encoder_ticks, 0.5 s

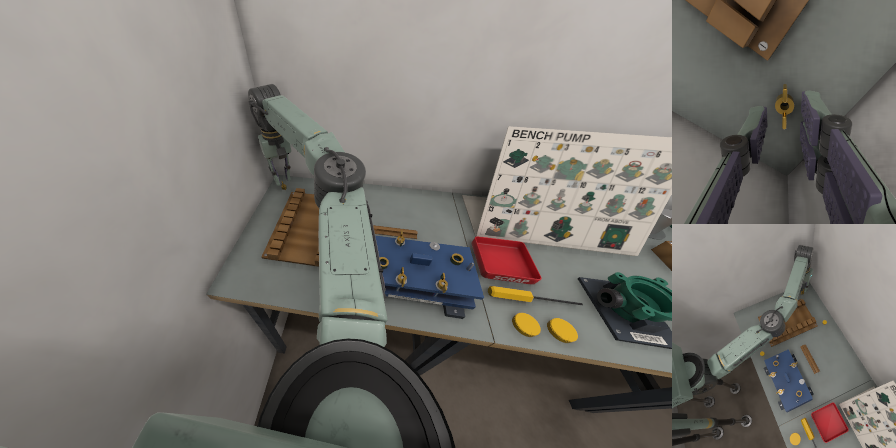R joints -5 96 -85 43 -89 98 -168, 845 306 52, 0 0 -100, -59 81 0, 27. Torso joints 590. Base. Camera 234 13 518, 66 11 -74, 16 -99 0
1992,3142,1076,2533,1034,3160,134,27,590,0,0,2048

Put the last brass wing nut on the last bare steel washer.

2003,3117,1066,2556,1025,3134,150,27,590,0,0,2048
